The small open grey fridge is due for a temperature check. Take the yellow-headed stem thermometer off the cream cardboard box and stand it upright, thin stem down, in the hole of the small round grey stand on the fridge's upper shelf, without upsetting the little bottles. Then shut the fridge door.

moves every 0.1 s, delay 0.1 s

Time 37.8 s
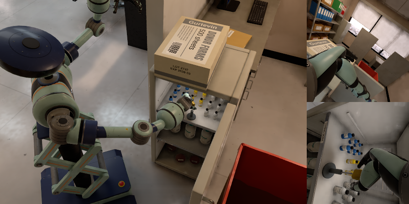C547 R559799523565572524461503592033t515514624i515580625m506543574r490540565e482746431 L468651539524538411403502474096t515512623i521394624m504394625r487393622e409709597

R491496495t500497500i500503500
R479495491
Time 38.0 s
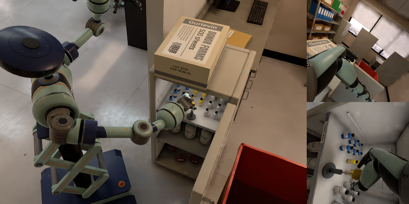C547 R558799523565572524461503592033t515513624i515580625m506543574r490540566e482746431 L468651539524538411403502474096t515512623i521394624m504394625r487393622e409709597

R472491481t500501500i500500501
R471485469t500501500i500498500e504486459
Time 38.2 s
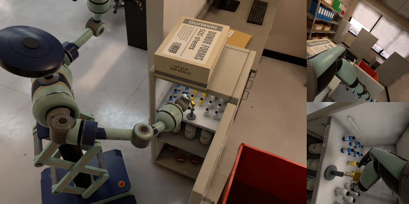C547 R554799521565572524461504592036t515512624i515582625m506543574r490540566e483745426 L468651540524538411403502475096t515512623i521394624m504394625r487393622e409709597

R475482461t500504500i500496500e502486458
R482481461t500501500i500499500e499491464
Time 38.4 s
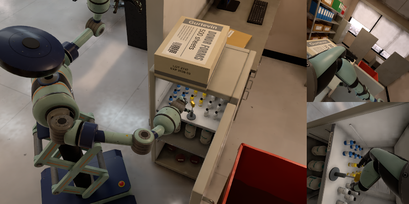C547 R548796513565572524462504592034t515513624i515580626m506543574r490540566e484741415 L468651539524538411403502475096t515512623i521394624m504394625r487393622e409709597

R487484466t501509499i501493499m500500499r500500499
R491488473t500501500i500499500m500500501r500500501
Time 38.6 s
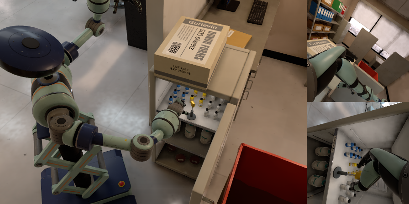C547 R545792506565572524462504592032t515515624i515579626m506543574r490540566e484737405 L468651539524538411403502475096t515512623i521394624m504394625r487393622e409709597

R494491483t500502500i500497500m500500501r500500501
R496495492t500504500i500495500m500500501r500501500
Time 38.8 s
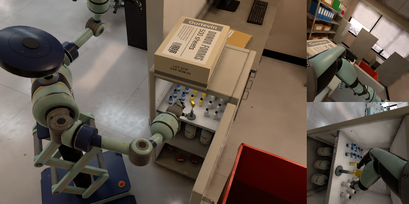C547 R544790501565572524462504592027t515518624i515576625m506543574r490540566e483735398 L468651539524538411403502474096t515512623i521394624m504394625r487393622e409709597

Rt501515497i502484497m500500497r500500497
Rt500501500i499500500m500501500r500500499
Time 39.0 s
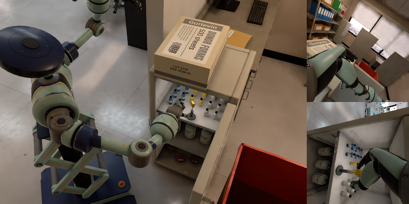C547 R544789500565572524462504592023t515520624i516572625m506543574r490541566e483735396 L468651539524538411403502474096t515512623i521394624m504394625r487393622e409709597

Ri499505501m500500501r500500501
hold
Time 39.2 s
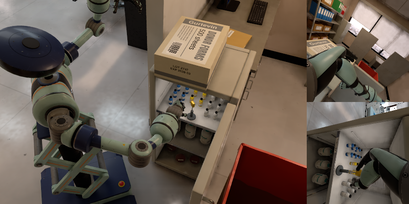C547 R544789500565572524462504592018t516524623i516570625m506544573r490540565e483735396 L468651539524538411403502474096t515512623i521394624m504394625r487393622e409709597

R497498498t500498501i500501500r500500501
R497491488500503500500
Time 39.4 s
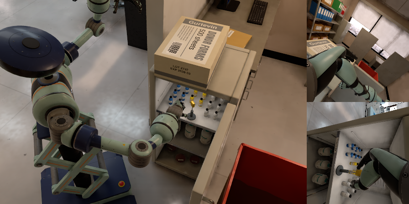C547 R544789500565572524462504592024t515520624i515574625m506543575r490541566e483735396 L468651539524538411403502474096t515512623i521394624m504394625r487393622e409709597

R498483476500505501500t500502500i500498500
R498476464500507501500t500505499i500496499m500500499
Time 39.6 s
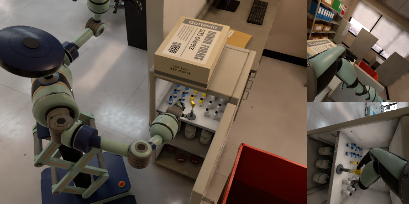C547 R544787496565572522464503593023t515520625i515573625m506543575r490540566e482734395 L468651540524538411403502474096t515512623i521394624m504394625r487393622e409709597

R498472457500508501500t500502500i500499500e491485472
R498470454500509501500t500501500i500499500
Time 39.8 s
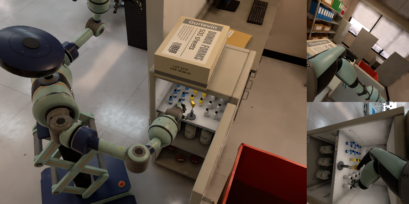C547 R544782488566573519469503595019t515523624i515571625m506543574r490540566e480731388 L468651539524538411403502475096t515512623i521394624m504394625r487393622e409709597

R498469454500510502500t500507499i500493499m500500499r500500498
R498469454500510502500t499500500i499500500m500500501r500499500
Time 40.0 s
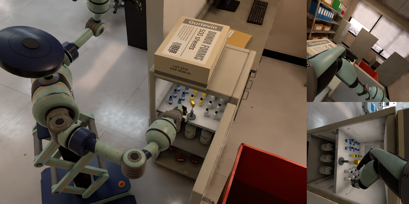C547 R544776478566573515476503597019t515523624i515571625m506543574r490540566e477727380 L468651539524538411403502475096t515512623i521394624m504394625r487393622e409709597

R498469453501509502500t500502500i500498500r500500501
R499470453501509502500t500502500i500498500m500500501r500500501
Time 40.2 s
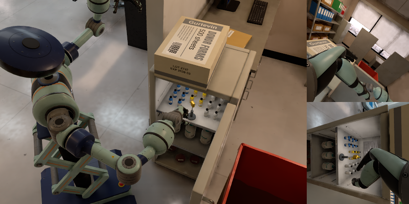C547 R544770468566574510482502598015t515526624i515569625m506543574r490540566e473725373 L468651539524538411403502475096t515512623i521394624m504394625r487393622e409709597

R499470453500510502500t501510498i502490498m500500497r500501498e484489479
R499469454500510502500t500501500i500500501m500501500r500500499
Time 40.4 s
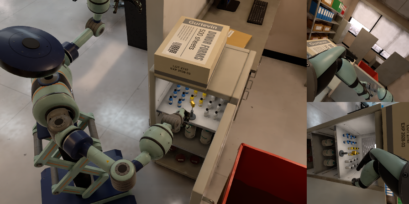C547 R544762455566575505491501600010t515529623i516565624m507543573r490540566e466721363 L468651539524538411403502475096t515512623i521394624m504394625r487393622e409709597

R499469454500509502500t499501501i499499501r500500501
R499470453500509502500t499499500i499501500r500500501
